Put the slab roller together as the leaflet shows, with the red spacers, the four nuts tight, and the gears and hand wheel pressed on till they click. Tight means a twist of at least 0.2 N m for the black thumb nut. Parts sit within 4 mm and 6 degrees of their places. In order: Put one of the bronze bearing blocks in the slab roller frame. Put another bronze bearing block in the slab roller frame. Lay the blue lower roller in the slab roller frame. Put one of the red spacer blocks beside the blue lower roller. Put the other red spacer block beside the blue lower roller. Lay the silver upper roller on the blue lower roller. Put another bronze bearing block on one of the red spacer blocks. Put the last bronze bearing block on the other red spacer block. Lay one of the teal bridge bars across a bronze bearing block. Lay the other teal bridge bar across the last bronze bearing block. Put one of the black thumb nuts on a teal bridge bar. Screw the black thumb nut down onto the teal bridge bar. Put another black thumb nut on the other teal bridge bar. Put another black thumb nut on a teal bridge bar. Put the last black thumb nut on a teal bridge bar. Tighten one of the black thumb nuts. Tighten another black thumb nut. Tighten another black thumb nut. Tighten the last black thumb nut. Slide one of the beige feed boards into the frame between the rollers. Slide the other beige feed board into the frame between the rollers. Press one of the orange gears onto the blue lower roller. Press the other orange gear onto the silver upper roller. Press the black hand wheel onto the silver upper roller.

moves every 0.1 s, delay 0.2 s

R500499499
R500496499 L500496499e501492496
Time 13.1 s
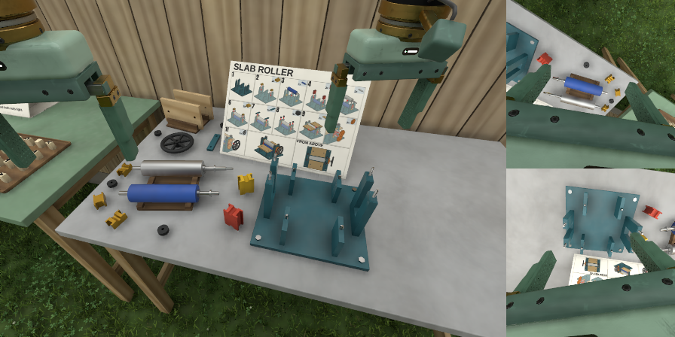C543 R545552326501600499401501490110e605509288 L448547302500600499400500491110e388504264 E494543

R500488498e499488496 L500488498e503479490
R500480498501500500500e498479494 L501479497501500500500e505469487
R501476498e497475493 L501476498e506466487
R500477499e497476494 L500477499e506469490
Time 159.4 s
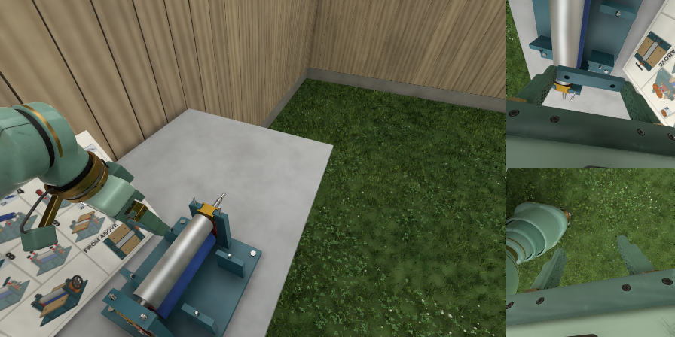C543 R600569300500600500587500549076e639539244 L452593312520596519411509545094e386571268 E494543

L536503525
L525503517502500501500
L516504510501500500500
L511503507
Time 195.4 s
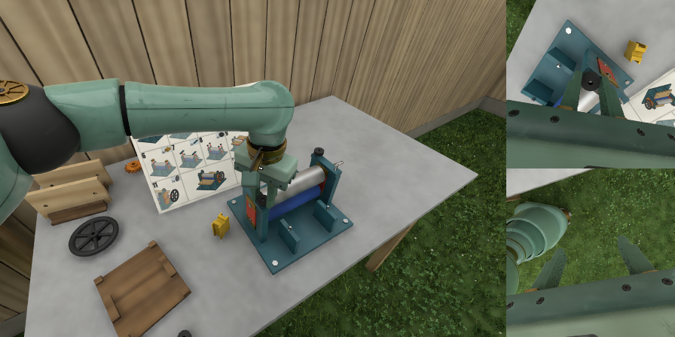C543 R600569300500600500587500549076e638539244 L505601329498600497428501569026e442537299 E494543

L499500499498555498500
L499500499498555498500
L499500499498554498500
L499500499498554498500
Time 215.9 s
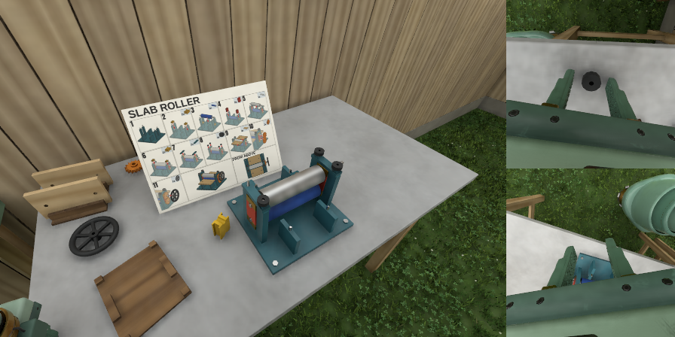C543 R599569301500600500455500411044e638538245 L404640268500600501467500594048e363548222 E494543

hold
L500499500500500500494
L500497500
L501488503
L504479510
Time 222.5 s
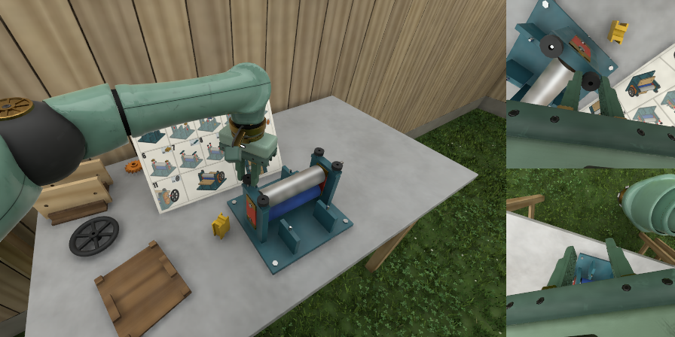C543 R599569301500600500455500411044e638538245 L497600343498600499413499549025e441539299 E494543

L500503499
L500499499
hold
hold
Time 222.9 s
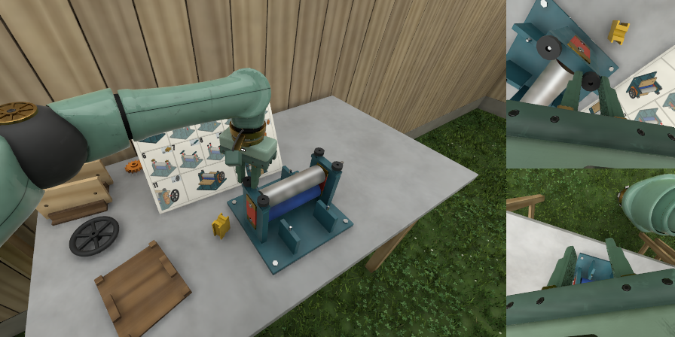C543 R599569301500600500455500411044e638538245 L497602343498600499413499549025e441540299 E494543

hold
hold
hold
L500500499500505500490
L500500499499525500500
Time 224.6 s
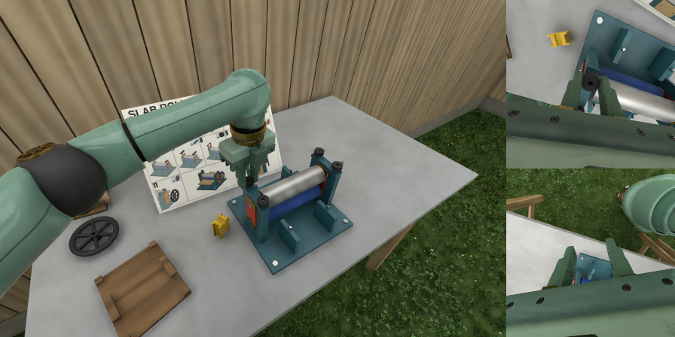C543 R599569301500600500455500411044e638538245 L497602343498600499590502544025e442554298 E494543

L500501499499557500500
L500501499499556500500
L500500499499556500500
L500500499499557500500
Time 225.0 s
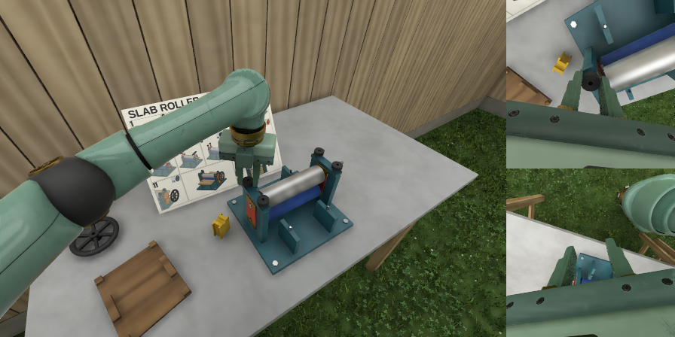C543 R599569301500600500455500411044e638538245 L497602343498600500597501474025e443557298 E494543

L500500499499557500500
L500501499499557500500
L500501499499551500500
L500501499499532500500
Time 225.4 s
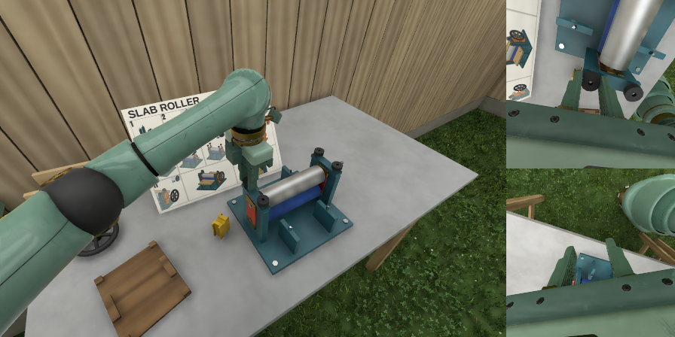C543 R599569301500600500455500411044e638538245 L497602343498600500538500407025e446562296 E494543

hold
hold
R499500501500499500500 L500501499500500499519
R493501508500494500500
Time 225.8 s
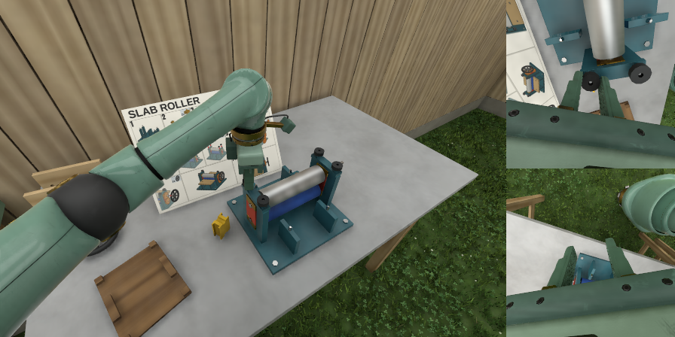C543 R599569301500600500455500411044e638538245 L497602343498600500510500401025e446563296 E494543

R486503517500486500500 L499497500
R480505526500472500500 L499485500
R477507531501458500500 L500473500500496500500
R476507530501450500500 L501475498500479500500
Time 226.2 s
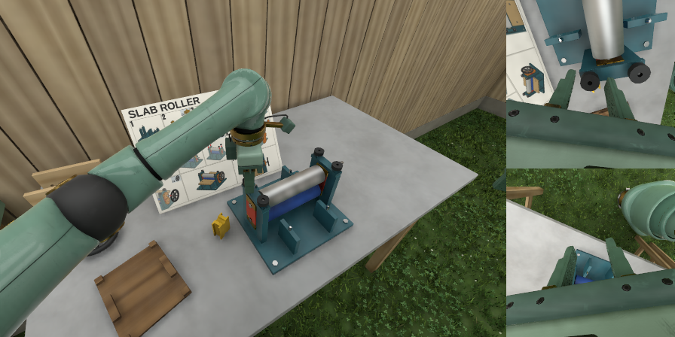C543 R594571307500600499475499403044e636539254 L497600343499600500510500400044e446562296 E494543

R477507528501447500500 L502484496500461500500
R479506527501446500500 L502491495500451500500
R480506526501446500500 L502494495500448500500
R481506525501447500500 L502496494501447500500
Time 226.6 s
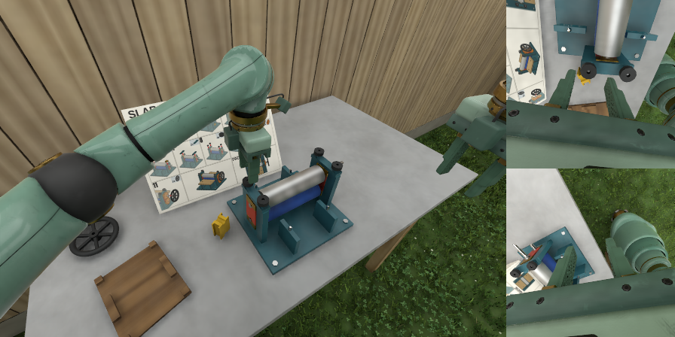C543 R584574319500600499547499412044e631540268 L498592342499600500554501416044e444554298 E494543

R481505524501447500500 L503497494501447500500
R482505523501446500500 L503497494500447499500
R482505522501446500500 L503497495500447499500
R483506522501447501500 L502498495500447500500
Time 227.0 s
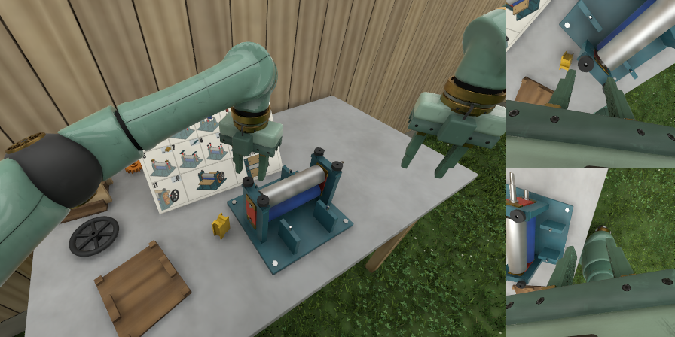C543 R576577329500600499595499470044e624538279 L499591340499600500597501476044e441548299 E494543

R483506522501447501500 L502498495501447500500
R483506522502447500500 L503498495501447500500
R482506522502447500500 L503498495500447500500
R483506522501447500500 L502499494500447499500
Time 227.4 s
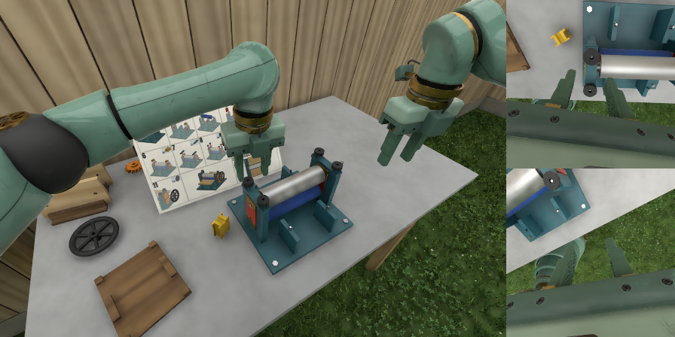C543 R570579338500600499593501536044e619537285 L500591338499600501591501542044e440543299 E494543

R483507522500447500500 L502499495500447499500
R482506523501446500500 L502499495500447499500
R482507524501446500500 L503499495500447500500
R481508524501447500500 L503499494500447500500
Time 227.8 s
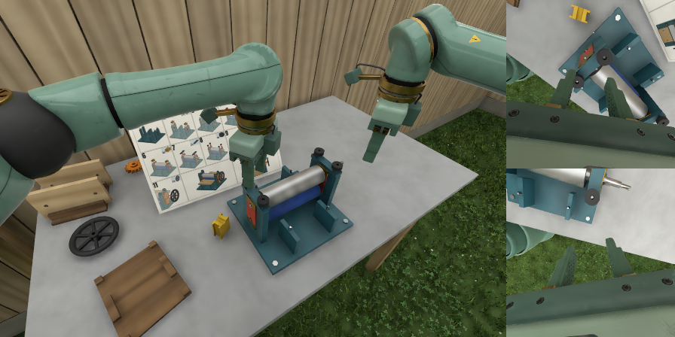C543 R563582347500600499542501591044e611534292 L501590336499600500536500593044e440536299 E494543

R480509525501447500500 L503500495500447500500
R479510527501447501500 L502500495500447499500
R479511528501447500500 L502500494500447499500
R479514528501452500500 L502500494500447499500
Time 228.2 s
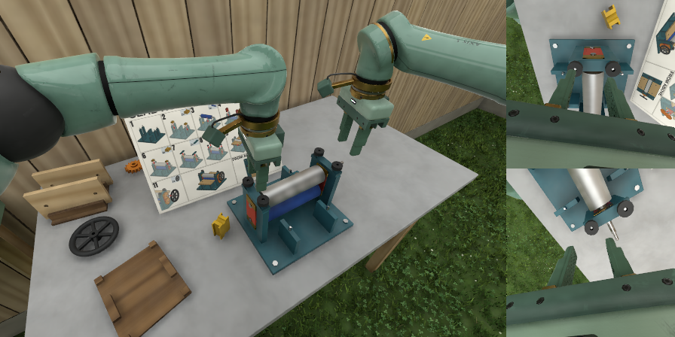C543 R555586357500600499467501594044e601532300 L502591334499600500461500592044e441530298 E494543

R480515525501459500500 L503500494500448500500
R486514518501474500500 L503500495500448500500
R492512511501489500500 L503501495500447499500
R497507504 L503502494500447499500e508481494
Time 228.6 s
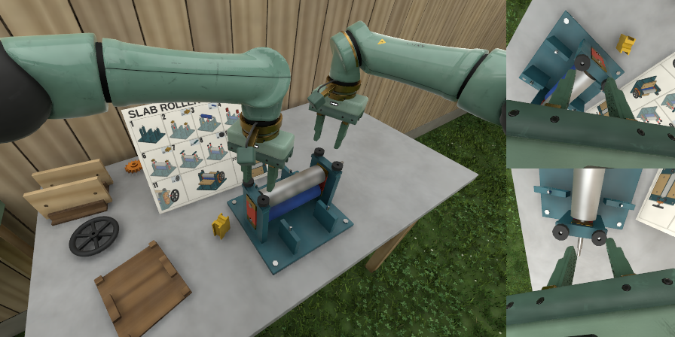C543 R546592368500600499417501555044e586533306 L503591332499600500408499540044e442523297 E494543

L503502494500447499500e509482494
L503502494500447499500e507490497
L503504494500449499500e502499500
L502505496500457500500e501501500
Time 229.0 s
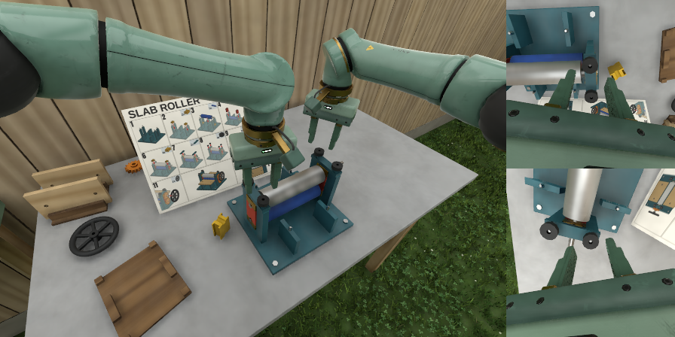C543 R545595370500600500414500551044e582535308 L505592330500600500410500456044e446515295 E494543

L501506497500467500500e502499499
L501504498500481500500e504498499
Le501498499
hold
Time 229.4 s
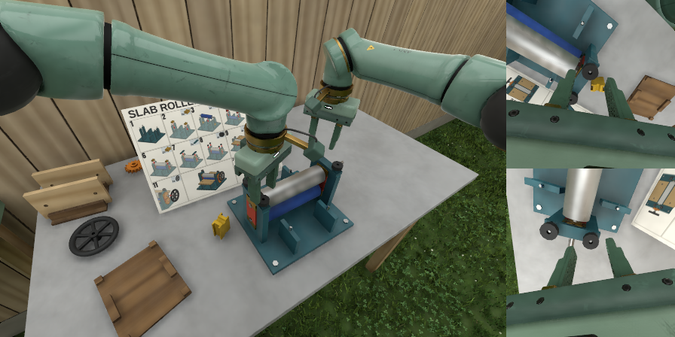C543 R545594370500600500414500552044e582535308 L505594328500600500441500419044e447514294 E494543

hold
R499509500500494500500 L500508499500493499500
R499516500500489500500 L500515500500486499500
R500519500500487500500 L500517500500483500500
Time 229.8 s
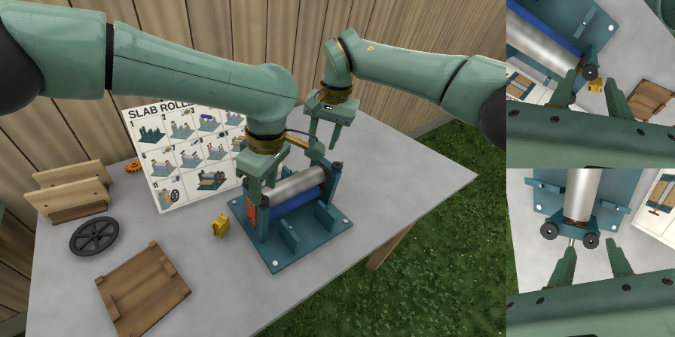C543 R545595370500600500414500551044e582535308 L505595329500600500442500418044e447515294 E494543

R500516500500489500500 L501513500500485500500
R500510499500493500500 L501508499500491500500
hold
L499500499
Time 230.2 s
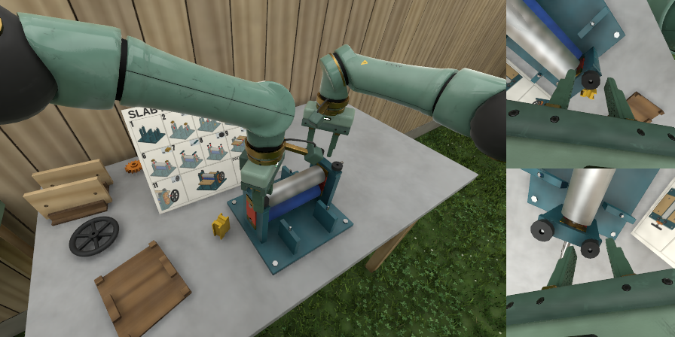C543 R545602370500600499407500536044e581539308 L505601329500600500462500408044e448516295 E494543

hold
hold
hold
R500499500500523500460 L500499499500523500460
R500499500500546500460 L500499499500546500460
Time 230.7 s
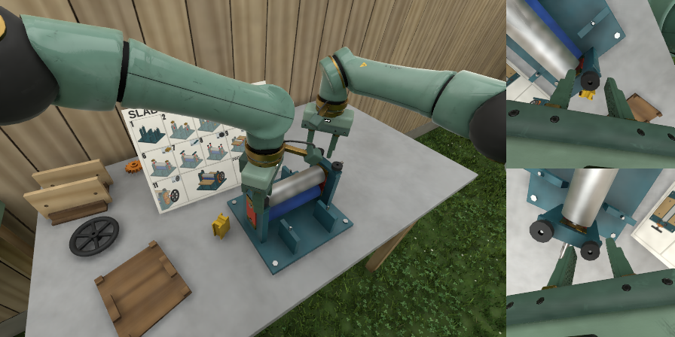C543 R545603370500600499406500535044e581539308 L505602329500600500463500407044e449517295 E494543

R500500500500557500465 L500500500501557500471
R499500500500558500500 L500500499501558500500e492516505
R499500500500558500500 L501500499500558500500
R499500500500558500500 L501500499500558500500
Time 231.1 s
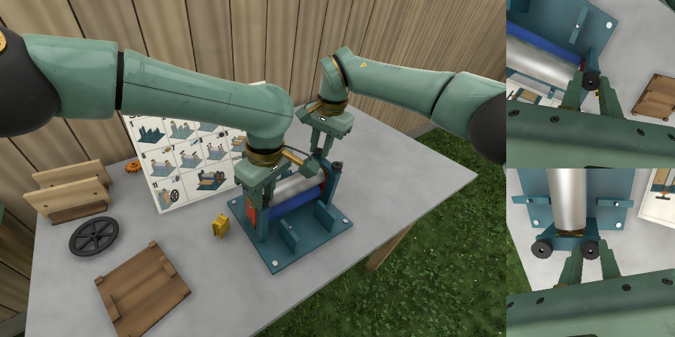C543 R545603371500600500444501583024e581540308 L505602329500600500415500447024e445523297 E494543

R499500500500558500500 L501500499500558499500
R499500500500558500500e500508499 L501500499500557500500
R499500500500558500500 L501500499500557500500
R500500500500558500500 L501500499500558499500
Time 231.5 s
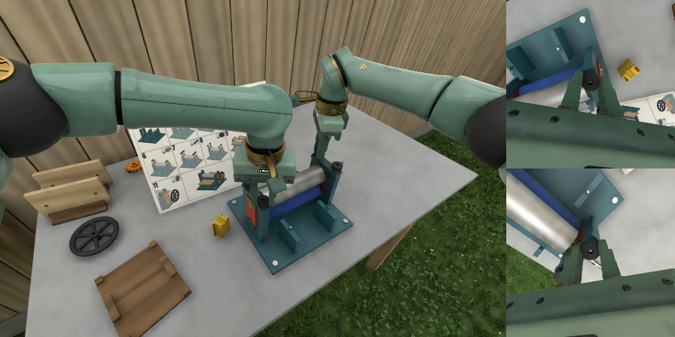C543 R545603371501600500514500599024e581542308 L505602329500600499401500517024e442529298 E494543

R499500500500558500500 L501500499500558500500
R499500500500558500500 L501500498501557500500
R500500500500558500500 L501500498500557499500
R500500500500557500500 L501500498500558500500
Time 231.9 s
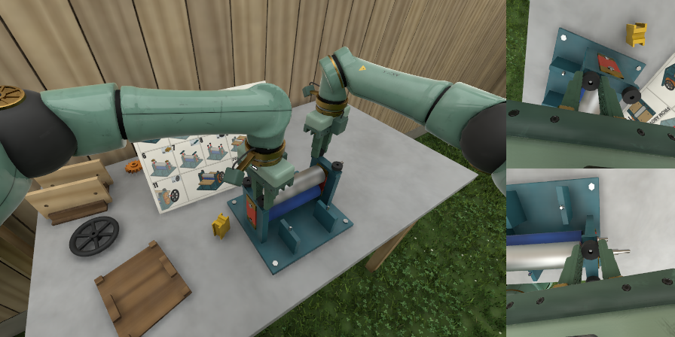C543 R545603371501600499588500547024e581545308 L505602329500600499455501589024e440538299 E494543

R500500500500557500500 L501500498500558500500
R500500500500558500500e499510499 L501500498500558500500
R500500500500558500500 L501500497500558500500
R500500500500558500500 L501500497501558500500
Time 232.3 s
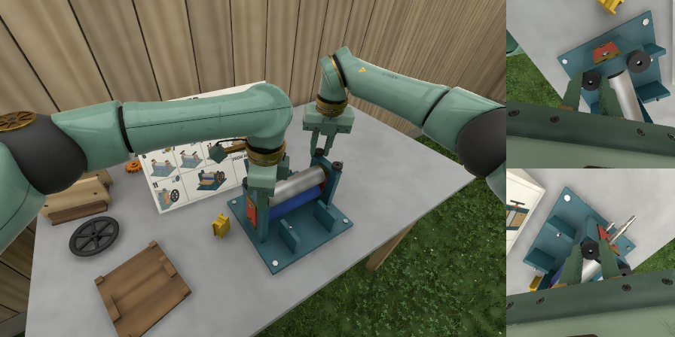C543 R545603371501600499597499477024e581546308 L505602329500600499525501597024e440544299 E494543

R500500500500558500500 L501500497501558499500
R500500499500558500500 L501500497500558499500
R500500499500558500500 L500500497500558499500
R500500499500558500500e500503500 L500500497500558499500
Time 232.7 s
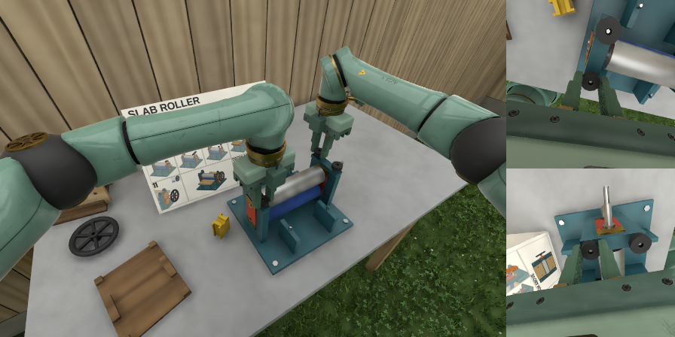C543 R545602370500600499538499408024e581550308 L505602329499600500593501537024e441552298 E494543

R500500499500558500500 L500500497500558500500
R500500499500558500500e501500500 L500500497500558500500
R500500499500558500500 L500500497500557499500
R500500499500558500500e500501500 L499500497500557499500
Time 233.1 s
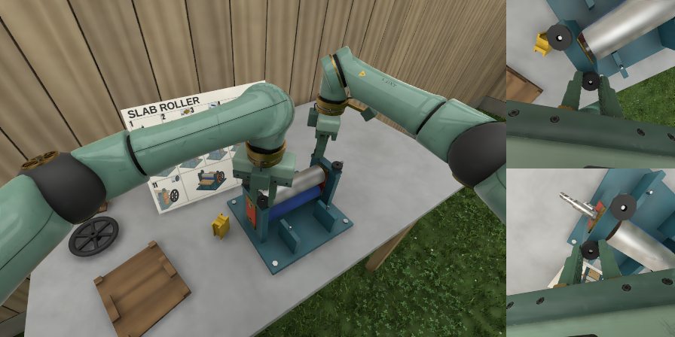C543 R545602370500600499457499410024e581551308 L505601329499600500590501456024e442558297 E494543

R500500499500558500500 L499500497500558500500
R500500499500554500500 L499500498500555500500
R500500499500534500500 L499500498500535500500
R500500499500513500500 L499500498500513500500
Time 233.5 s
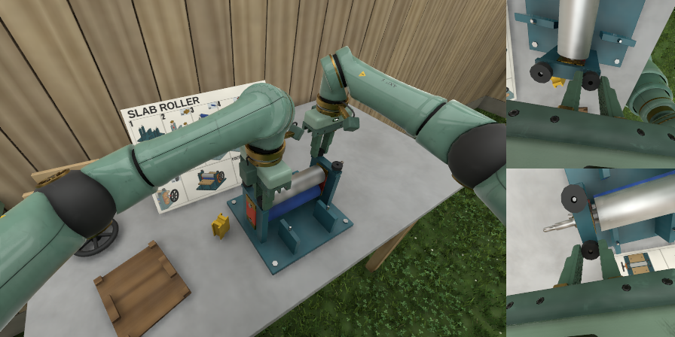C543 R545602370500600499404500470024e581552308 L505601329500600500529500404024e444564296 E494543

L499500498500502500500
hold
L500499499
hold
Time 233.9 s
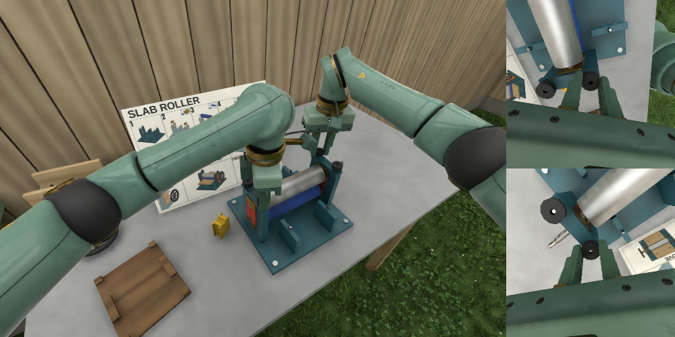C543 R545602370500600500400500491024e580553308 L506601329500600500508500400024e444565295 E494543

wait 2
R499500499500498500514 L499500498500498500514
R499500499500493500500 L499500498500493500500
R500500499500475500500 L499500498499476500500
R500499500501456500500 L500499499499458500500
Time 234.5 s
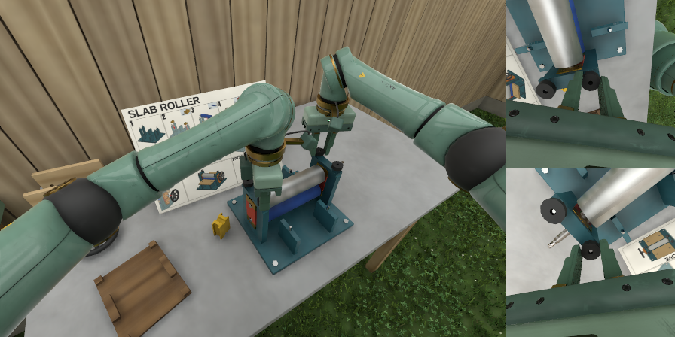C543 R545602370500600499401500490038e580553308 L506601329500600501509500400030e444565295 E494543

R500499500500446500500 L500499500500449500500
R500499500500443500500 L500499500500448500500
R500499499500443500500 L500499499500448499500
R500499499500444500500 L500500499499447499500
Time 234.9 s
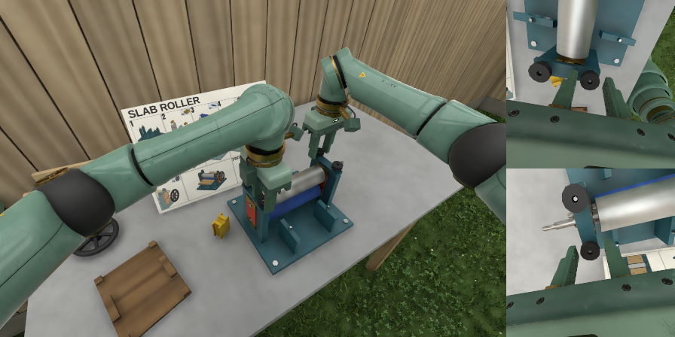C543 R545603370500600500420500441038e581551308 L505602328500600500556500417038e442561297 E494543

R500499499500444500500 L500500500499447499500
R500499500501444500500 L500499500500448500500e498489502
R500499500501444500500 L500499500500448500500
R500499499500444500500 L501499499499448499500
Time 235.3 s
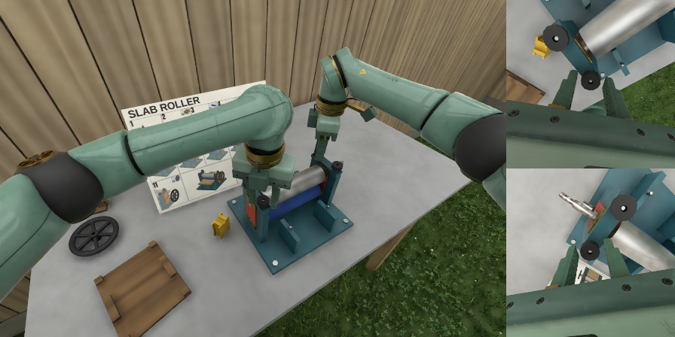C543 R545603370500600499488499401038e581548308 L505602328501600500598499479038e440555298 E494543

R500498499500443500500 L500499500499447499500
R500499499500443500500 L500499500500447500500
R500499500501444500500 L500499499500448500500
R500500500501444500500 L500499499499448500500
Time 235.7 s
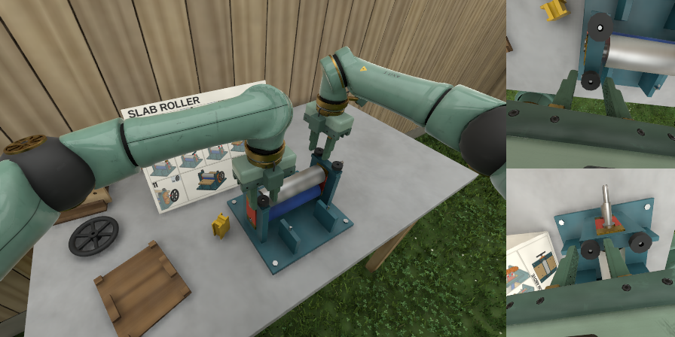C543 R545602370500600499572499430038e582544308 L506602329501600500580499560038e439548299 E494543

R500500499500444500500 L499499500499448499500
R500499500500444500500 L500499500500448499500
R500499500500443500500 L500500499500448500500
R500499499501443500500 L500500499499448500500
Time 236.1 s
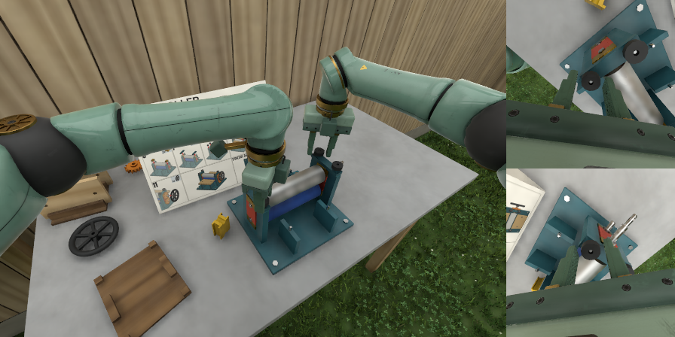C543 R545603370500600499600500504038e581542308 L505602329501600501518499598038e439541299 E494543

R500499499501444500500 L500499500499447499500
R500499500500444500500 L500499499500447499500
R500499500500444500500 L500499499500448499500
R500499499500444500500 L500499499499448499500
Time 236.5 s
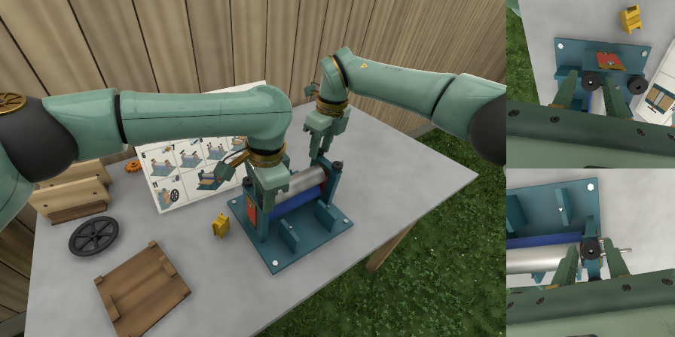C543 R545603370500600500566500575038e581540308 L505602329500600501445500583038e440535299 E494543

R500499499500443500500 L500499500499448499500
R500500500500443500500 L500499500499448500500
R500499500501444500500 L500499500500448500500
R500499499501444500500 L501499499500448499500
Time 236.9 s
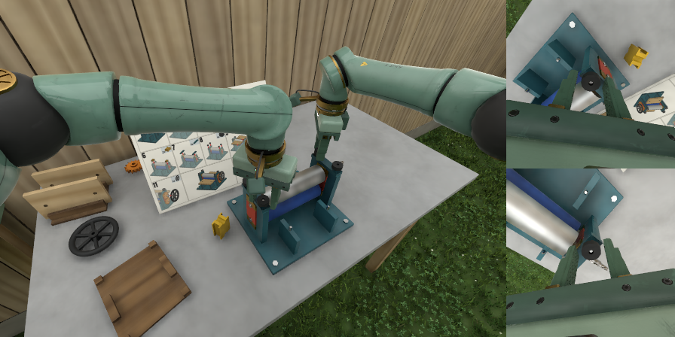C543 R545603370500600499500501600038e581538308 L505602329500600500405500532038e442530299 E494543

R500499499500444500500 L501499499500448499500
R500499499500443499500 L500499499499447499500
R500499500500443500500 L500500500499447499500e511482495
R500500500500447500500 L500500499500451500500
